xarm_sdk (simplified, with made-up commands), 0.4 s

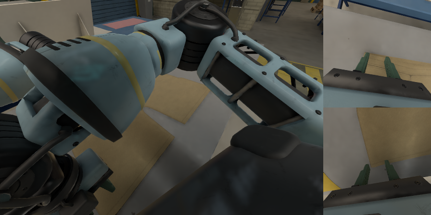R 305 66 64, -9 -4 -99, 36 -93 0, 44. L 748 98 68, 46 17 -87, 34 -94 0, 44. Base. Head -31 48. Camera 219 -40 380, 57 -34 -74, -51 -86 0
right.set_servo_cartesian([305.2, 65.7, 63.8, 179.7, 5.9, 20.8])
right.set_gripper_position(337)
left.set_servo_cartesian([748.1, 98.1, 68.5, -179.7, -29.2, 19.6])
left.set_gripper_position(341)
base.move(0.0, 0.0, 0.0)
head.move(-30.6, 48.1)

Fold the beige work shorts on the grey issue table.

right.set_servo_cartesian([294.1, 62.9, 47.9, 179.7, 5.9, 20.9])
right.set_gripper_position(387)
left.set_servo_cartesian([738.4, 104.3, 51.7, -180.0, -29.5, 19.7])
left.set_gripper_position(385)
base.move(-0.1, -0.3, 0.0)
